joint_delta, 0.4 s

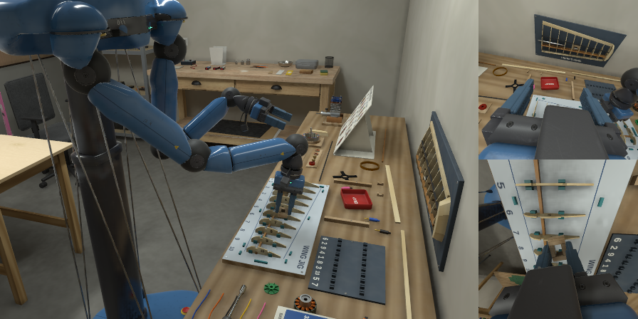R joints -34 38 57 -1 -105 -67, 526 82 86, -13 -11 -99, 97 18 -15, 30. L joints 33 -15 144 34 -66 -28, 467 330 310, 94 0 -34, 0 -100 0, 94. Torso joints 732. Base. Camera 768 -1021 752, -31 86 -40, 94 33 -2

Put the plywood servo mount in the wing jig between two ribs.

R446512490468516600471 L503500499503499498500 B500500500
